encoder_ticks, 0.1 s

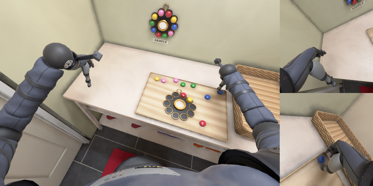R joints 19 44 -12 73 8 -85 86, 497 -583 845, 0 0 -100, 6 -100 0, 27, tips 15 18 125, 15 76 126, 7 44 74, -10 40 66, -21 40 59. L joints 43 34 -38 118 30 -98 46, 536 169 1046, 0 0 -100, -100 0 0, 96, tips 15 12 123, 21 -106 124, 4 -106 125, -13 -107 122, -28 -104 102. Torso joints 782. Camera 120 -9 1480, 55 -7 -83, -13 -99 0
2266,2547,1906,2883,2144,1078,3023,27,15,18,125,15,76,126,7,44,74,-10,40,66,-21,40,59,2534,2439,1611,3387,2395,931,2575,96,15,12,123,21,-106,124,4,-106,125,-13,-107,122,-28,-104,102,782

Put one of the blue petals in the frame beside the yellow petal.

2260,2542,1905,2881,2139,1084,3030,27,16,18,125,15,75,126,7,43,74,-10,40,66,-22,40,59,2534,2439,1611,3386,2394,931,2575,96,15,12,123,21,-106,124,4,-106,125,-13,-107,122,-28,-104,102,782
